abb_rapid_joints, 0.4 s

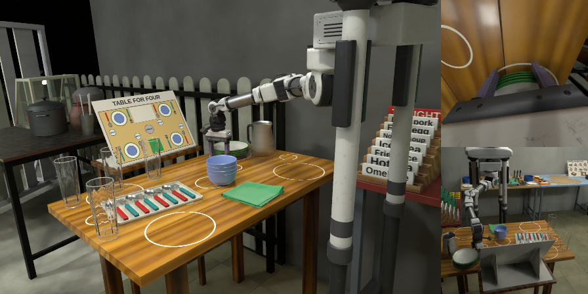R joints 40 86 -106 53 -84 74 -92, 883 -166 762, 0 0 -100, 97 24 0, 70. Torso joints 635. Base. Camera -231 838 1216, 71 -65 -27, -68 -73 -5
MoveAbsJ [40.2,85.5,-106.1,52.7,-83.6,74.4,-91.6], vmax, fine, tool0;
g_MoveTo 69.9;
Set_torso [635.2];
Set_base [0.0,0.0,0.0];

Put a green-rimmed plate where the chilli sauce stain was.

MoveAbsJ [43.3,89.6,-104.7,60.0,-83.0,75.1,-83.0], vmax, fine, tool0;
g_MoveTo 69.8;
Set_base [0.0,0.1,0.0];
